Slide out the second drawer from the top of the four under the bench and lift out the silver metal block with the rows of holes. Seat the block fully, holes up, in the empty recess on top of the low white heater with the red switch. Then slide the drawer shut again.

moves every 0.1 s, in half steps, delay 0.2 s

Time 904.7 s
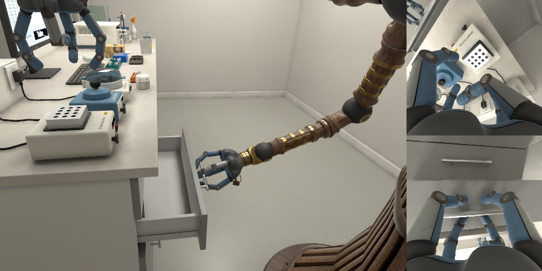C526 R497653468407522471506431428049t500466679i535500679m500535679r467498679e657595503 L419536409499600502520502402015t500466622i560500679m500431679r440500678e515475450

R444496488500510500500
R449496490500508500500r495502501
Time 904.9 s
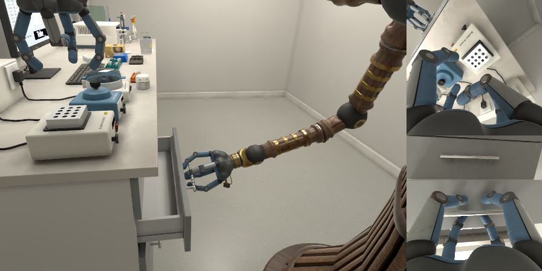C526 R487653466405522476502431428049t500466679i535500679m500535679r461497681e649597497 L419536409499600502520502402015t500466622i560500679m500431679r440500678e514475450

R456498491500506500500r495502502
R462498493500506500500r496503501
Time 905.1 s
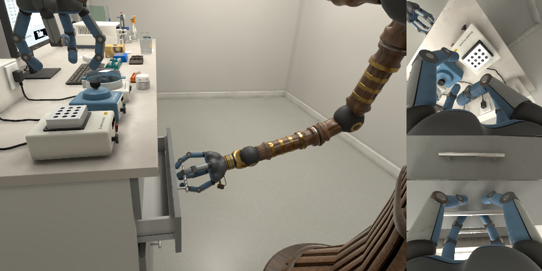C526 R481653465405522479500431428049t500466679i535500679m500535679r461497680e644599492 L419536409499600502520502402015t500465622i560500679m500431679r440500678e514475450

R462496493r497502501
R461496491501504497500r497503501
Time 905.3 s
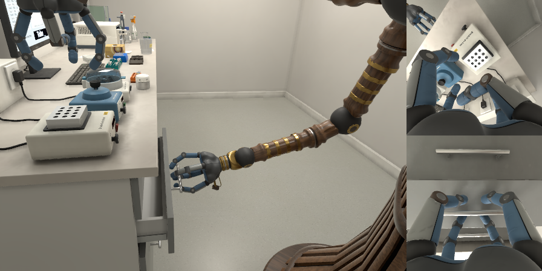C526 R476653465404522481499431428049t500466679i535500679m500535679r461498680e640599488 L419536409499600502520502402015t500465622i560500679m500431679r440500678e515475450

R461498491r497503501 L503498501
R461498491r498503502
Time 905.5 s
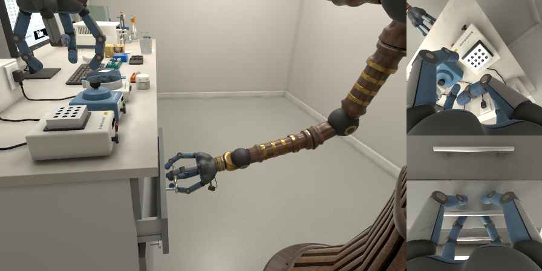C526 R472653464404522483497431428049t500466679i535500679m500535679r462498680e636599486 L419536409499600502520502402015t500466622i560500679m500431679r440500678e514475450

R460496490r499502501
R463496491r500502501
